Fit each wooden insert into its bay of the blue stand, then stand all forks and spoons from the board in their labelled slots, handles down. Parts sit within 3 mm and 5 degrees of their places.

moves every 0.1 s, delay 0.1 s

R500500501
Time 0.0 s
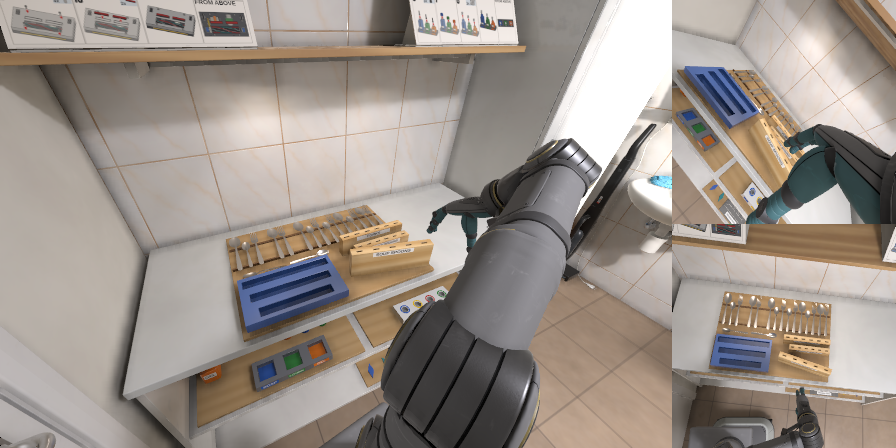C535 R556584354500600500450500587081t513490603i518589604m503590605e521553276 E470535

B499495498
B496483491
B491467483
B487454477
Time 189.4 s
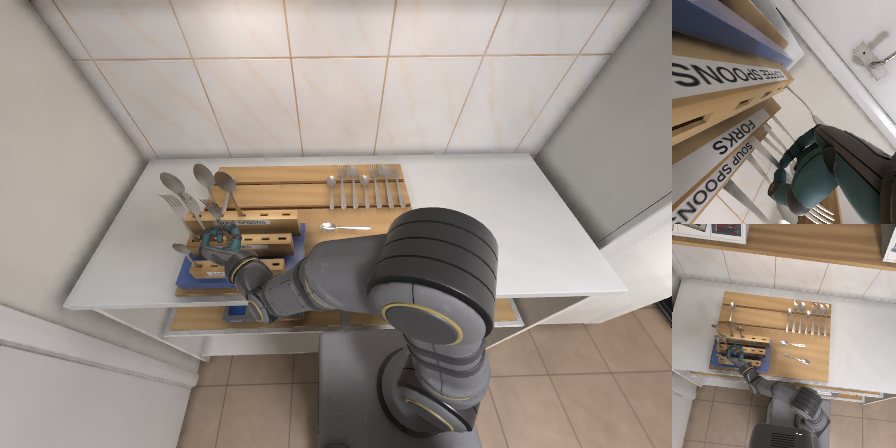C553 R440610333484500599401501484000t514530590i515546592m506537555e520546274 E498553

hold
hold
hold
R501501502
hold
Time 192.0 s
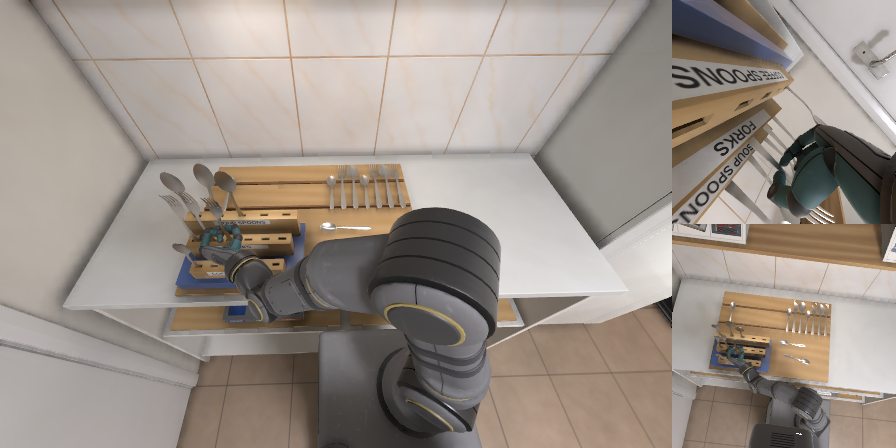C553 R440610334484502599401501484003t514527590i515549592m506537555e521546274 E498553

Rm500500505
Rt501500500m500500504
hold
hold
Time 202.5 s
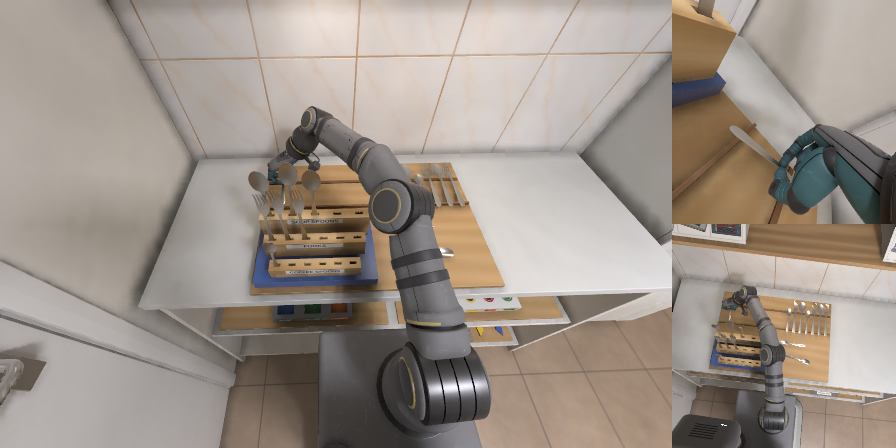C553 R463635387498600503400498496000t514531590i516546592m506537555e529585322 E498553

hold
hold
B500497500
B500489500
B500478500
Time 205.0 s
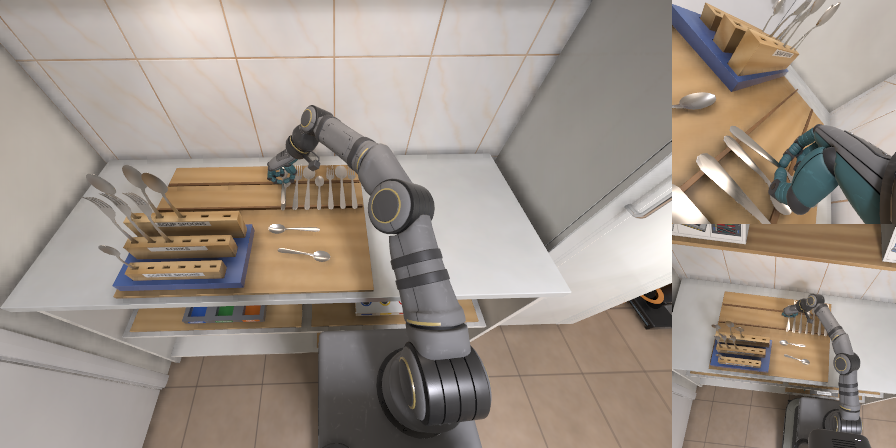C553 R462638392498600503400498496000t514531590i516546592m506537555e527588326 E498553

R493487493508500499500t501502499
R485472485515500499500
R478459478519500499500
R473449471523500501500
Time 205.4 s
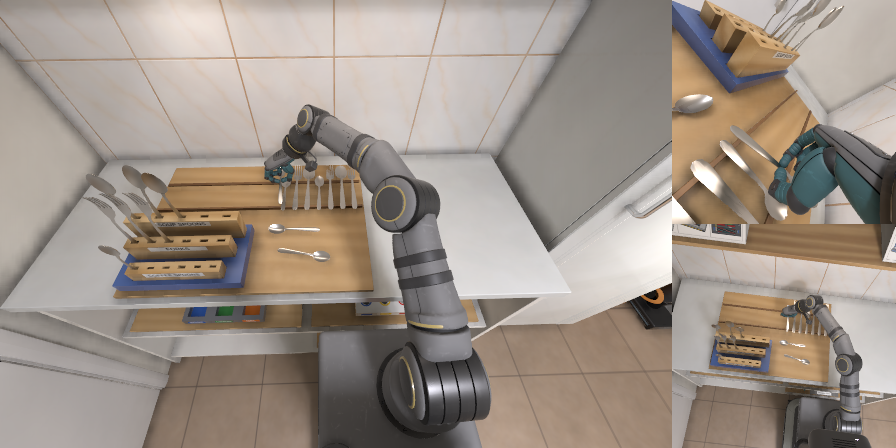C553 R462629386499600510400499496000t515531590i516545592m506537555e531577320 E498553

R471445466524500503500
R472448462525500506500
R474453460525500508500
R477461460525500510500
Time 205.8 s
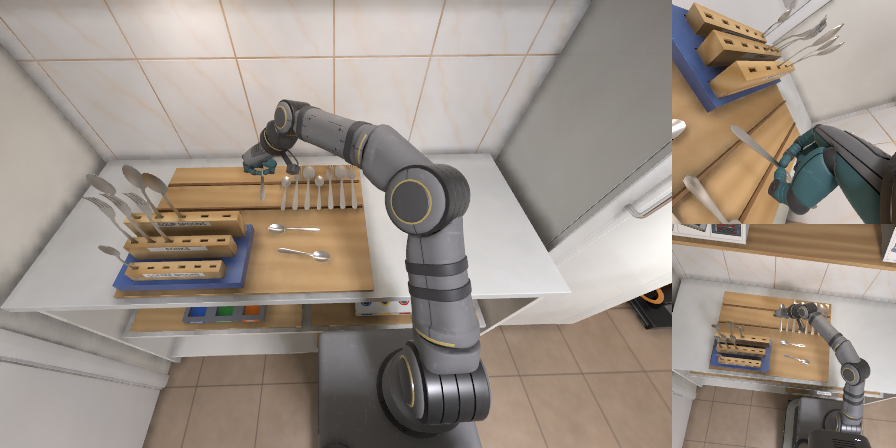C553 R453613378497594534400498496000t515531590i516545592m506537555e533560308 E498553

R479467460524499511500
R480474460524499511500
R481480460524498511500
R481485459524498511500
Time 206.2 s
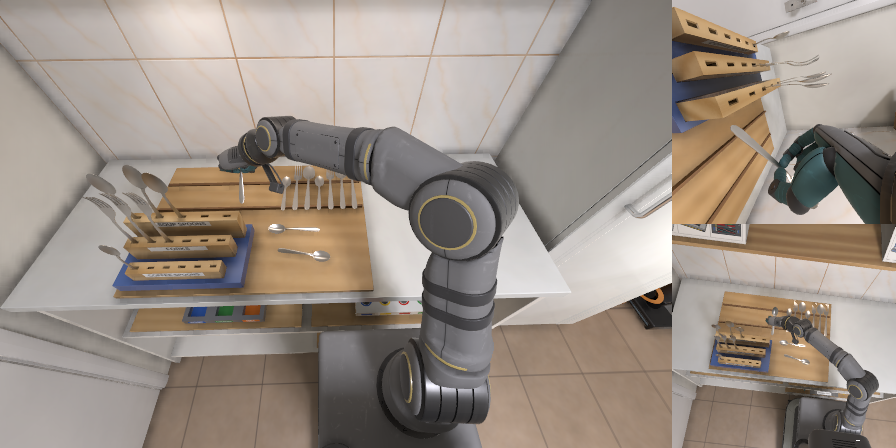C553 R445601367487581557401488494000t515531590i516545592m506537555e536550293 E498553

R480489459524498511500
R478492458524498510500
R476495458525498509500
R474498457525498508500
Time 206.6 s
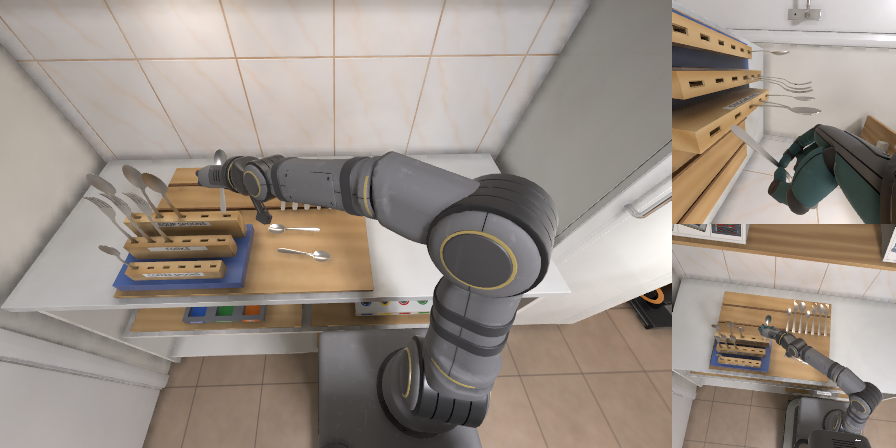C553 R439597355478562575403480488000t515531590i516545592m506537555e536545283 E498553

R474499458526499506500
R472502458526500505500
R470503458527500503500
R467506457527501501500
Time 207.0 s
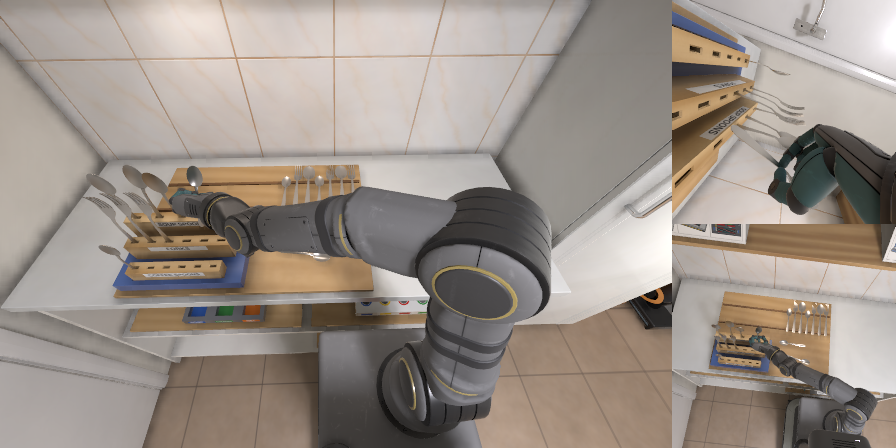C553 R430595342472538588405477480000t515531590i516545592m506537555e531544278 E498553

R465507458527502499500
R462509458527502498500
R461510459526503496500
R458510460526504495500
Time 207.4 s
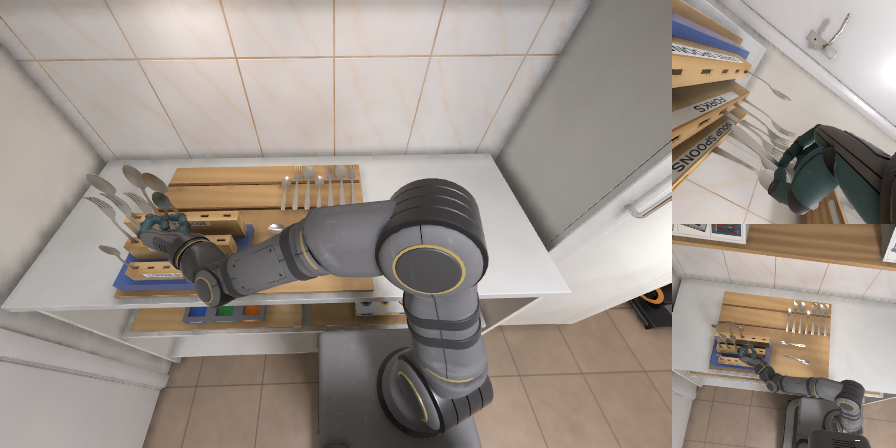C553 R419596329473511596405483475000t515531590i516545592m506537555e522549286 E498553

R458511461525505493500
R460513466523505493500
R464515472520505493500
R475517484514503495500
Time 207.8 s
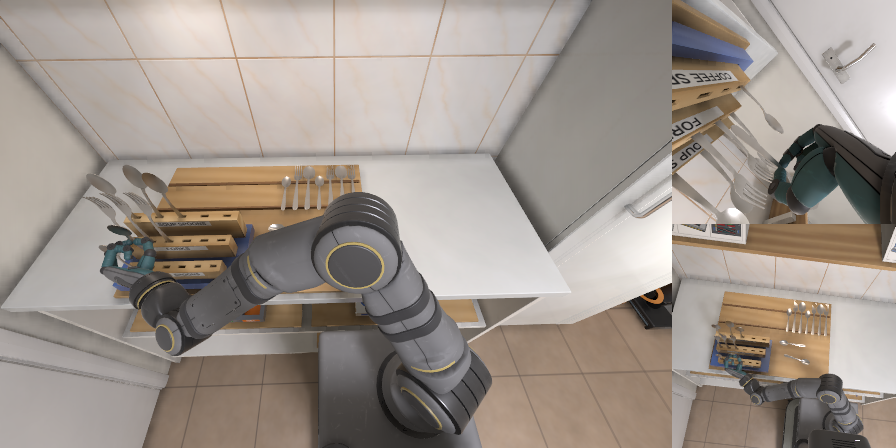C553 R404605321477487596403495476000t515531590i516545592m506537555e504565293 E498553

R486518494
R495514500
hold
hold
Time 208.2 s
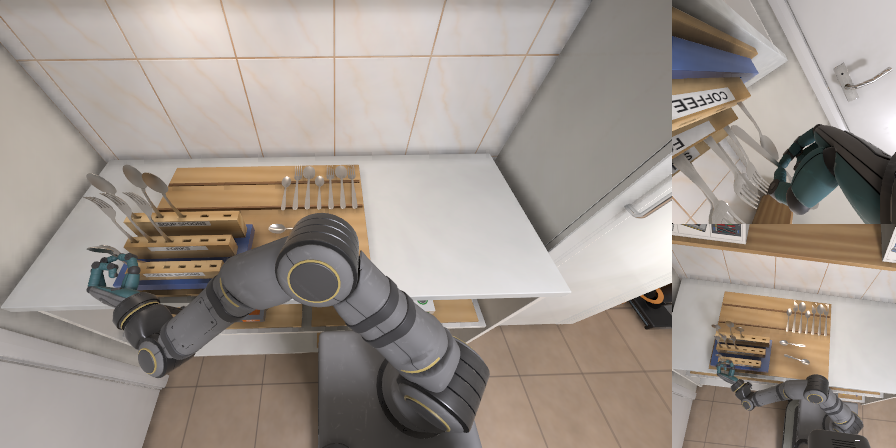C553 R398610317479477595402502479000t515531590i516545592m506537555e495572293 E498553

R501501501500500500500
hold
hold
hold
hold
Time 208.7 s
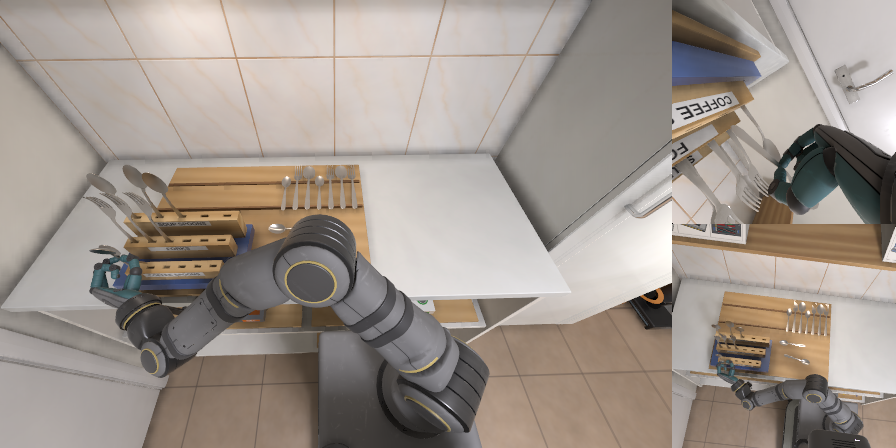C553 R398611317479476595402502479000t515531590i516545592m506537555e495573293 E498553

hold
R501499501
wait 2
R501498505493502499500e503500504
R500498509487505499500
R500497513481507499500
R499497514480507499500
R500497510484505500500
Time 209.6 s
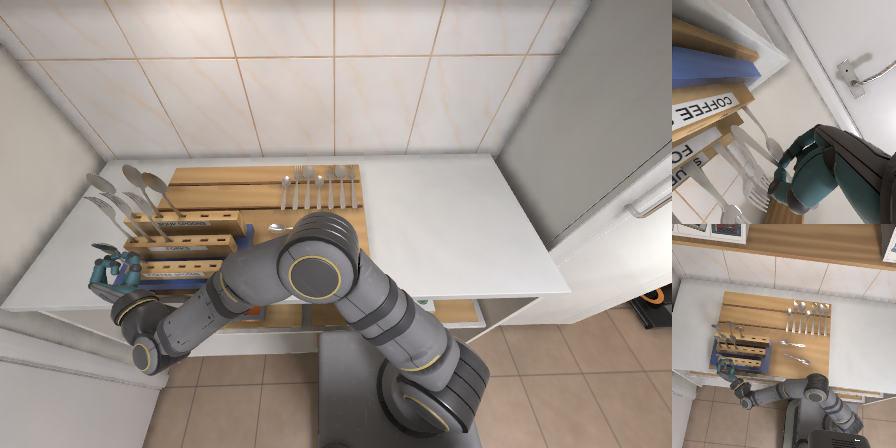C553 R397611319482486597402501482000t515531590i516545592m506537555e496572294 E498553

hold
hold
R501500502
hold
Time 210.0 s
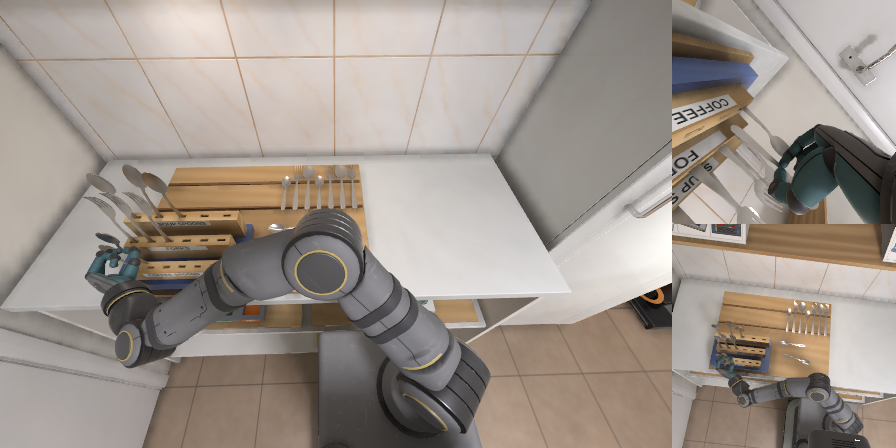C553 R397611321487500599401500487000t515531590i516545592m506537555e497571294 E498553

hold
R501499501
hold
R501501501
R501504501501500502500
R501507501501500503500
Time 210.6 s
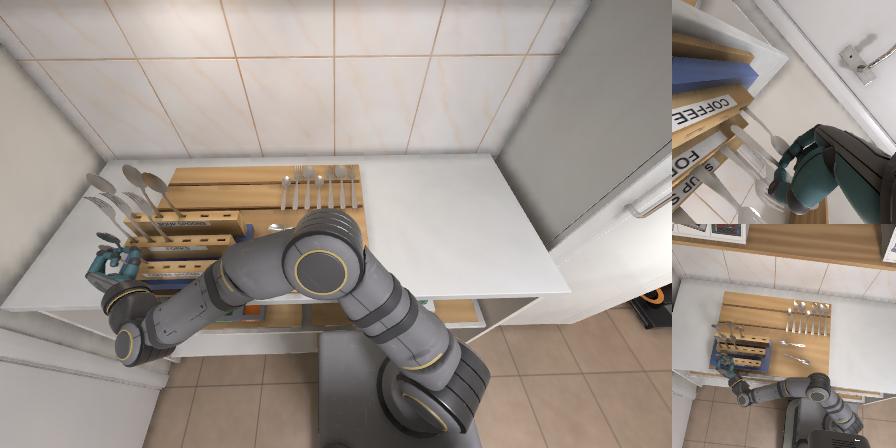C553 R397612322487500599401499487000t515531590i516545592m506537555e497571295 E498553

R501509501
R501508501
R501508502
R501506502499500500500
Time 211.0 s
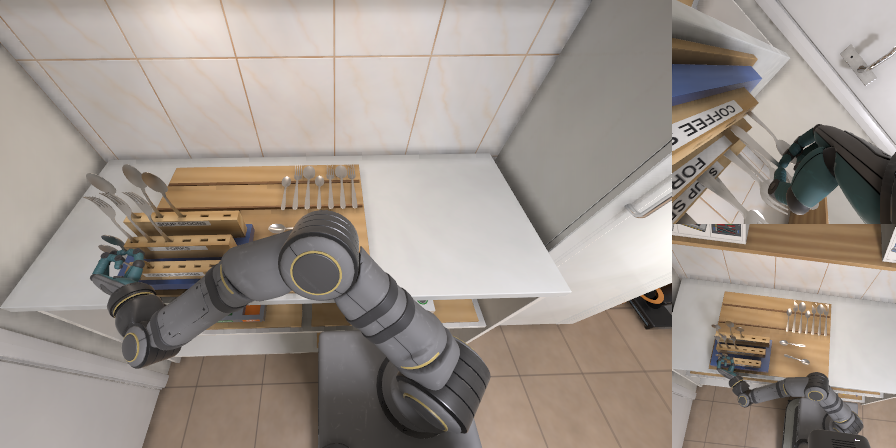C553 R397614322487499599401497487000t515531590i516545592m506537555e496573295 E498553

hold
R501504501
hold
R501502501
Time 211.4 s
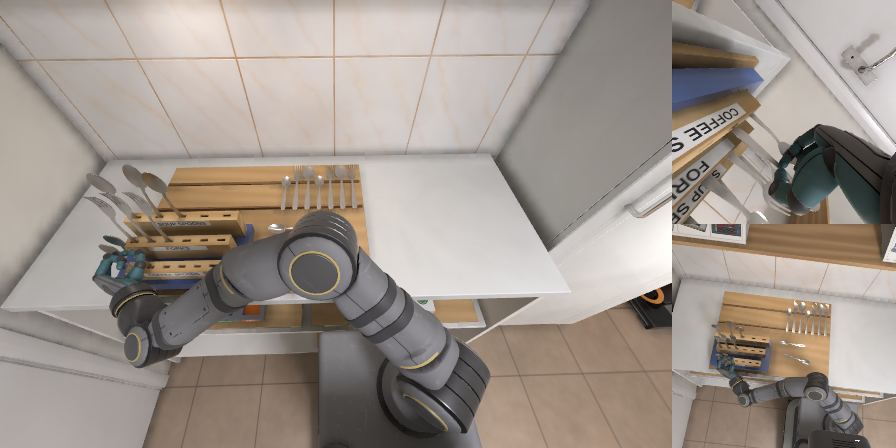C553 R397615322487499599401497487000t514531590i516546592m506537555e495573295 E498553

hold
hold
R501498501
R501495501
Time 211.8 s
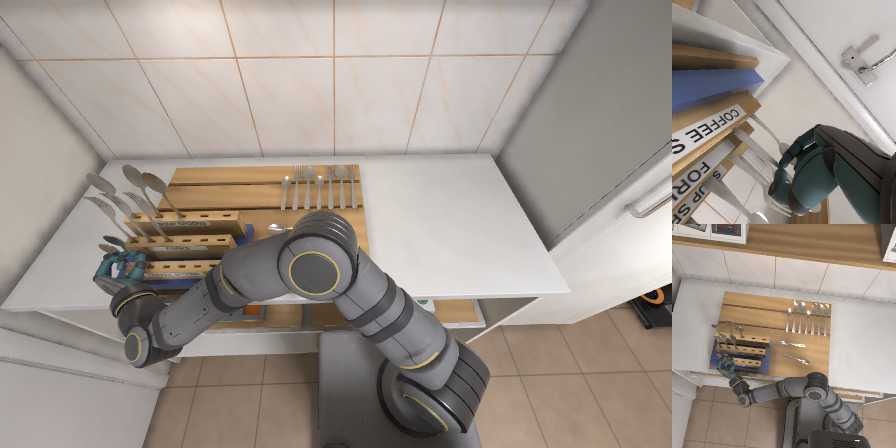C553 R397616322487499599401497487000t514531590i516546592m506537555e495574295 E498553

R501493501
R501491500
R502492498504499501500
R502493495508498501500
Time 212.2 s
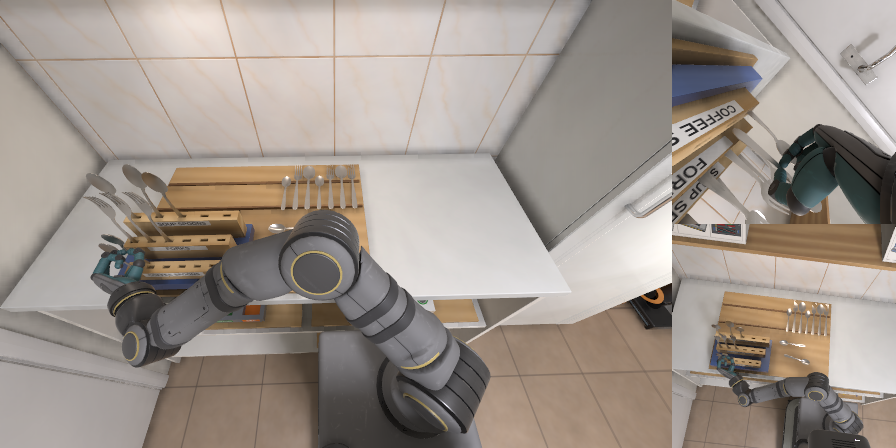C553 R397614322487499599401497487000t514531590i516546592m506537555e496573295 E498553

R502495493511497501500
R502496492512497501500
R502496493511498501500
R502497493510498501500
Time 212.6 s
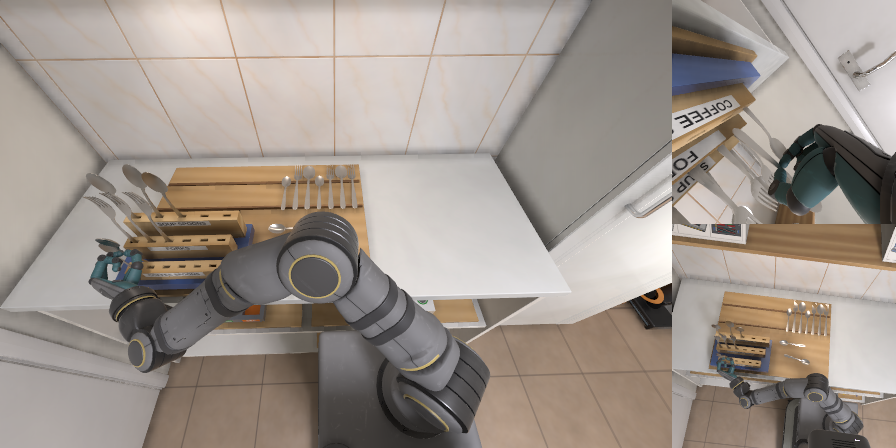C553 R398612320484489598401498484000t514531590i516546592m506537555e496572294 E498553

R502497494509498501500
R502498495508499500500
hold
R501499499503500500500
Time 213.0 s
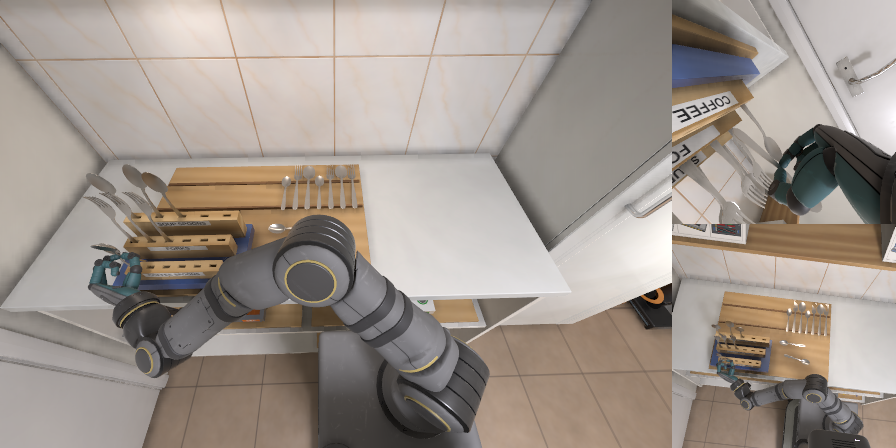C553 R398611318483479596402499482000t514531590i516546592m506537555e495573293 E498553

hold
hold
hold
R501500503495499499500
R500502506490498497500
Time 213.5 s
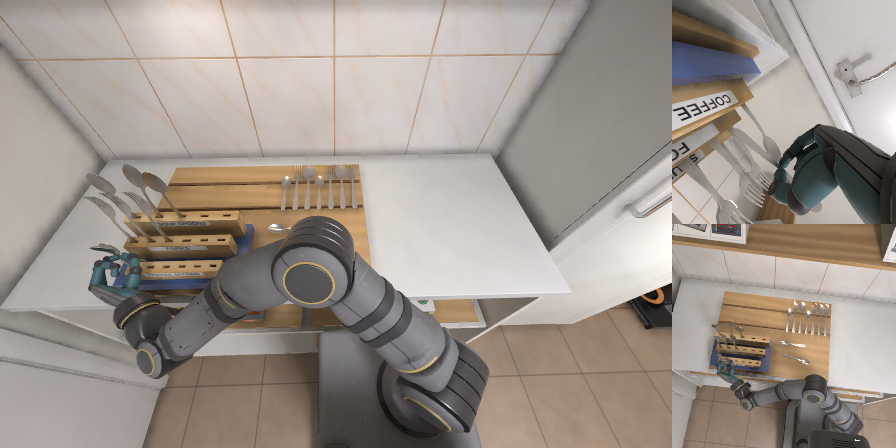C553 R398611318483478596402499482000t514531590i516546592m506537555e494573293 E498553

R500503508485497495500
R500504509483497494500e514491508
R500504508483496494500
R501504509484497495500
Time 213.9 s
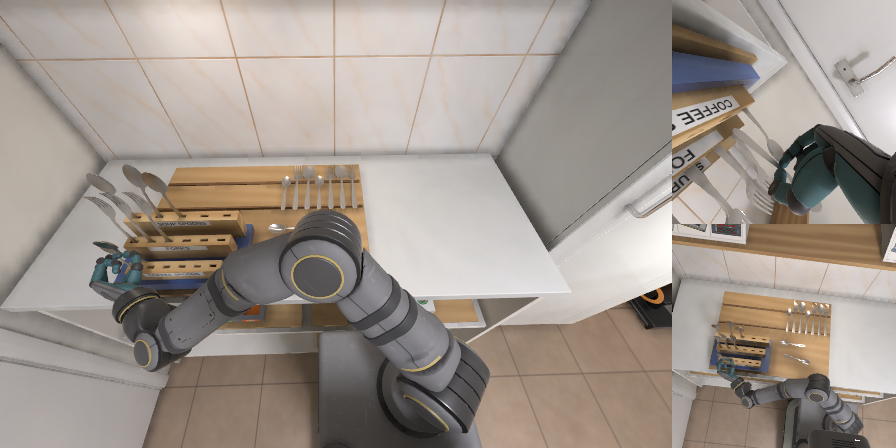C553 R397612319480490597402501480000t514531590i516546592m506537555e497571294 E498553

R501505507488497496500
R501506504
R501507503496499499500
R501507502
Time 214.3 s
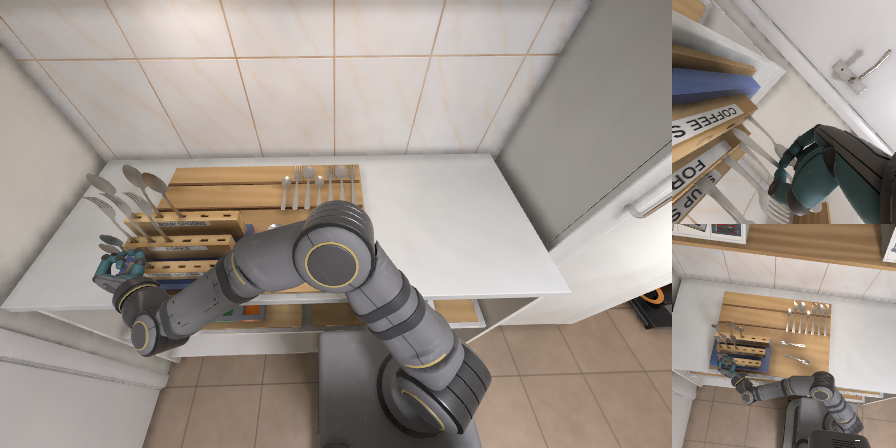C553 R397615322476505597403502476000t514531590i516546592m506537555e500569296 E498553

R501505502498500500500
hold
hold
R501500501
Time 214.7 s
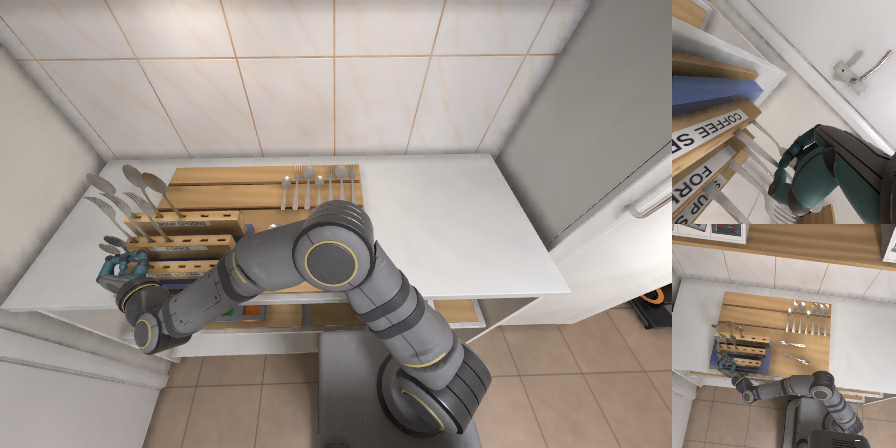C553 R397617322476507597403502476000t514531590i516546592m506537555e500570296 E498553

hold
hold
R500507502498500500500
R500515504496500500500
R500520504497500500500
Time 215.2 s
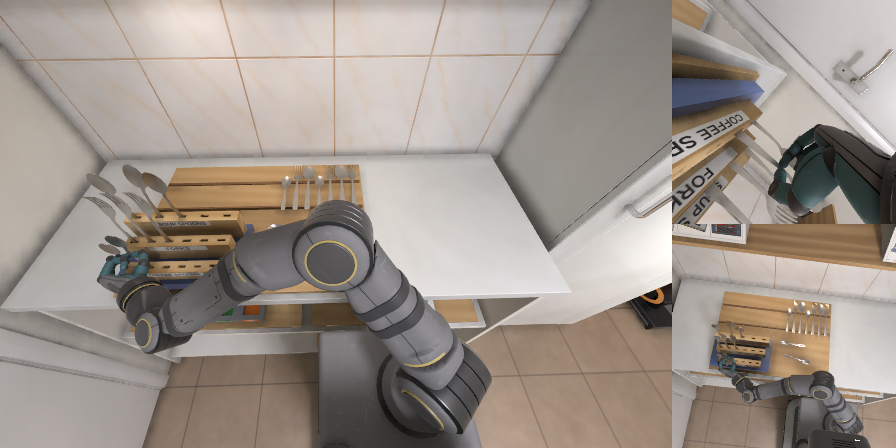C553 R397618322476508597403502476000t514531590i516546592m506537555e500570297 E498553

R501519503500500500500
R501515501
R501512501
R501507500499500500500
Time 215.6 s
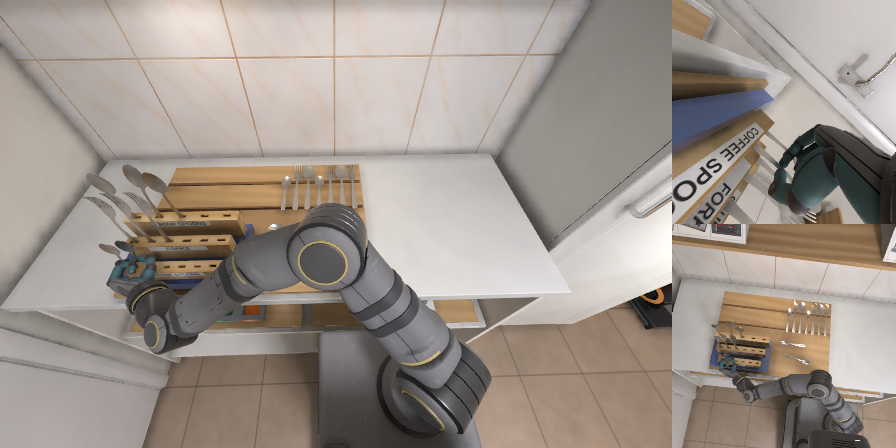C553 R397624323476509597403502476000t515531590i516546592m506537555e498572298 E498553

R501503501497500500500
R501501500
hold
hold
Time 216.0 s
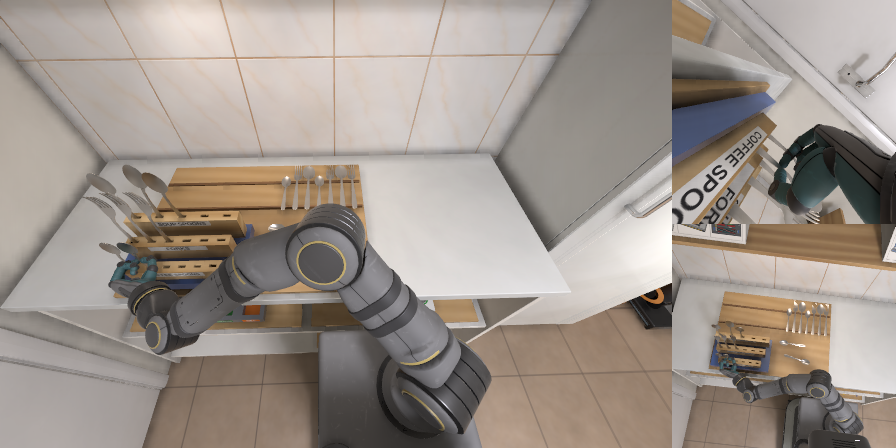C553 R397625323476511597403501476000t514530590i516546592m506537555e498573298 E498553

hold
hold
R502501500
hold
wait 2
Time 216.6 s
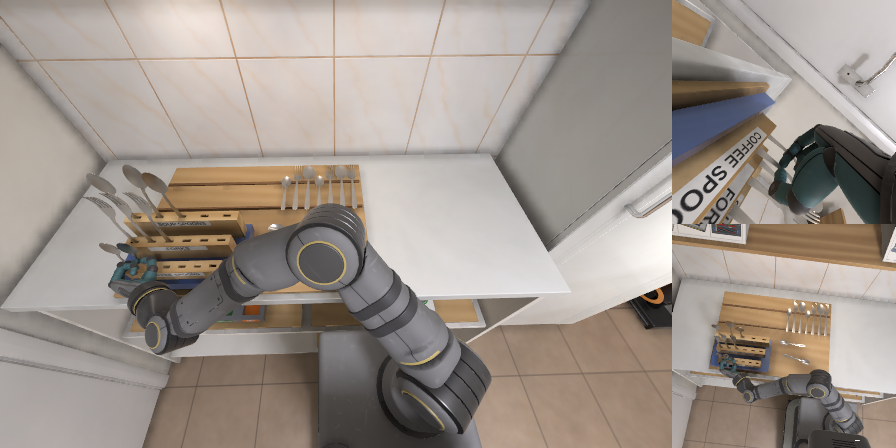C553 R397625323476511596403501476000t514530590i516546592m506537555e498573298 E498553

R501499501
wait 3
Rt502503499i500497498
Rt501501500i500499500
Rt500499500i500501500
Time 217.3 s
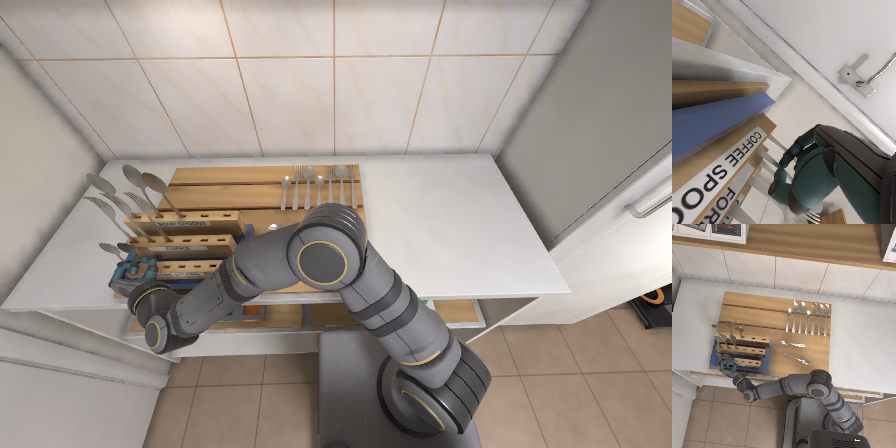C553 R397625323476512596403501476000t514530590i516546592m506537555e498573298 E498553

hold
Rt500498500i500502500
Rt500496500i500505500m500500501
Rt500498500i499505500m500500504
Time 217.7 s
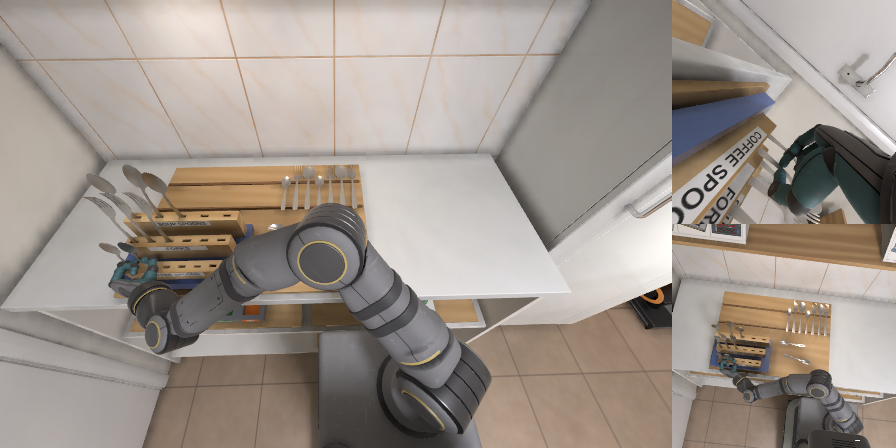C553 R397625323476511596403501476000t514529590i516547592m506537555e498573298 E498553

Rm500500505
Rm499500505
hold
hold
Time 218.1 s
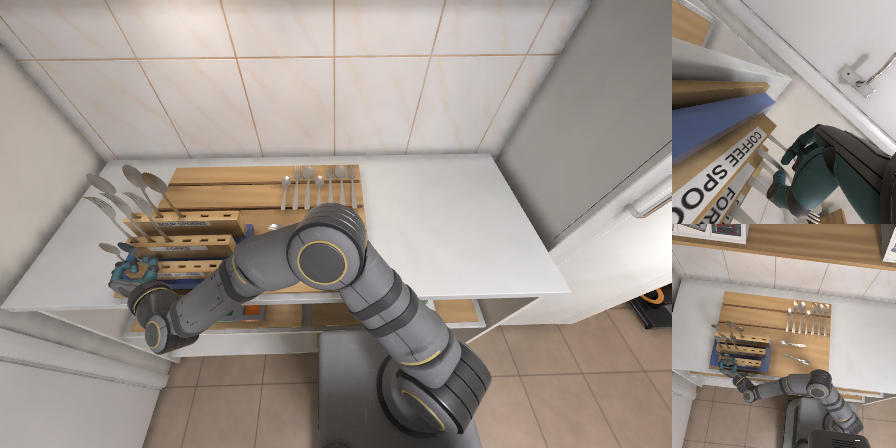C553 R397625323476511596403501476004t514527590i515552592m505537561e498573298 E498553

R501500497t500498501i500502500m500500501
R501501493m500500501
R501501486t500498500
R504500480499500500500
R516497482495500502500
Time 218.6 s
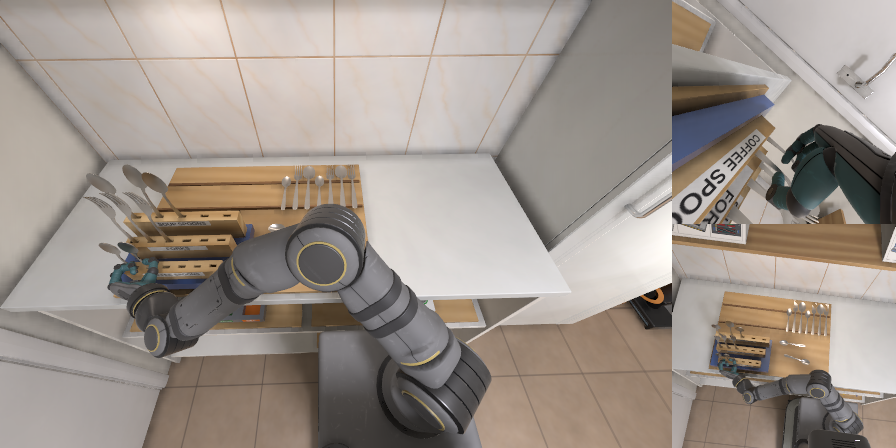C553 R397625321476512596403501476007t514526591i515553592m505536562e498573297 E498553

R531492491490499503500
R546488510485498503500
R554486528482498502500e558461498
R557487543480499500500
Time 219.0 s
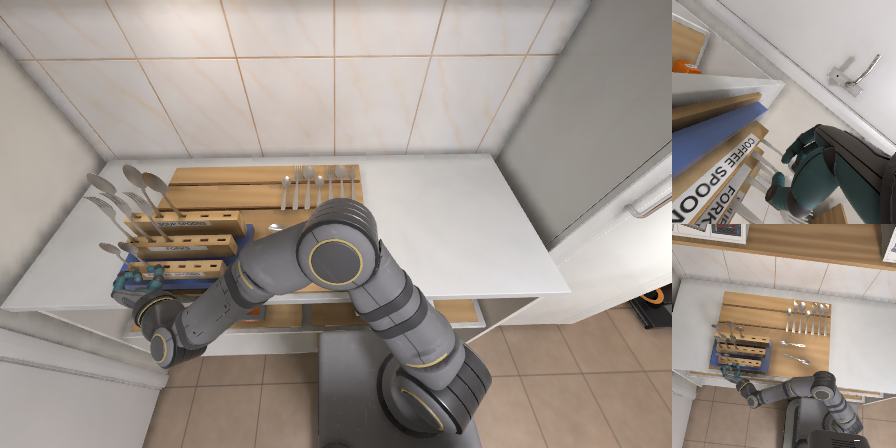C553 R404624317475518595403497475007t514525590i515554592m505537562e503567296 E498553

R557489553480499498500
R554491558481500495500
R552492561482500493500
R550494563482501491500
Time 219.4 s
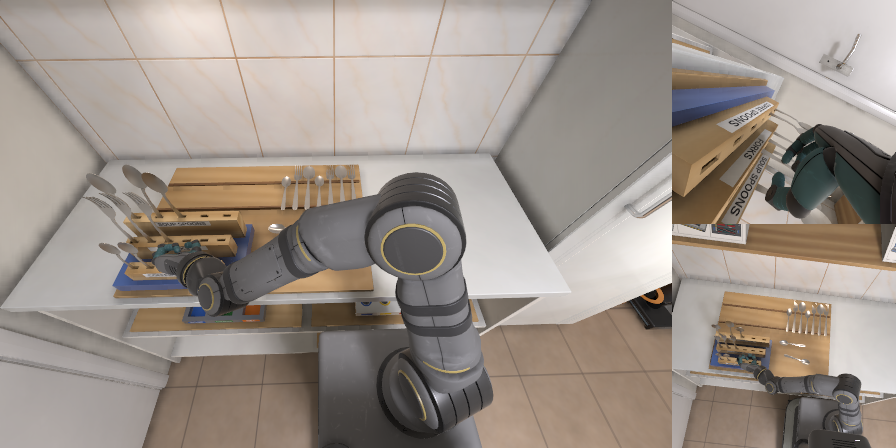C553 R420620331473538589404493474007t514525590i515554592m505537562e522556293 E498553

R549495564482501490500
R548497566482502489500
R548499566482502488500
R548501565482502488500
